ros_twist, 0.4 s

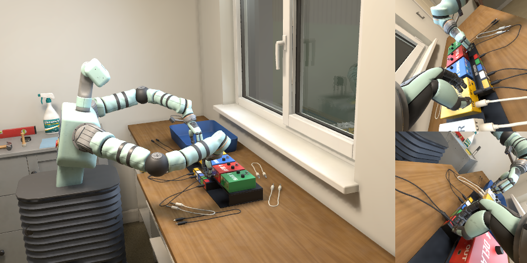R 570 -275 87, 0 0 -100, -14 99 0, 5, tips 13 29 104, 20 46 105, 6 48 106. L 590 -39 147, -1 0 -100, -39 92 1, 19, tips 12 -23 104, 20 -55 105, 6 -55 105. Base. Camera 51 -1932 804, 27 92 -29, 95 -29 -5

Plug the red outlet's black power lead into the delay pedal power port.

right_twist: {linear: {x: 0.016, y: 0.001, z: 0.000}, angular: {x: 0.00, y: 0.00, z: 0.00}}
right_gripper: {position: 0.000}
right_thumb: {thumb_x: 0.000, thumb_y: 0.000, thumb_z: 0.000}
right_index: {index_x: 0.000, index_y: 0.000, index_z: 0.000}
right_middle: {middle_x: 0.000, middle_y: 0.000, middle_z: 0.000}
left_twist: {linear: {x: -0.001, y: 0.000, z: 0.001}, angular: {x: 0.00, y: 0.00, z: 0.00}}
left_gripper: {position: 0.019}
left_thumb: {thumb_x: 0.000, thumb_y: 0.000, thumb_z: 0.000}
left_index: {index_x: 0.000, index_y: 0.000, index_z: 0.000}
left_middle: {middle_x: 0.000, middle_y: 0.000, middle_z: 0.000}
cmd_vel: {linear: {x: 0.000, y: 0.000}, angular: {z: 0.000}}
